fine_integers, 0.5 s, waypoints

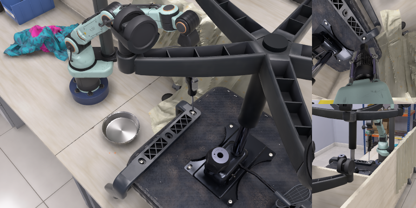R 297 397 1140, 10 13 -99, -89 -44 -14, 29. Camera 910 288 1828, -61 1 -79, 1 100 0
29676,39652,113991,-25355,15643,-179,2864

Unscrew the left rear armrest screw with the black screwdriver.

29585,39637,113983,-10220,28226,1374,1977
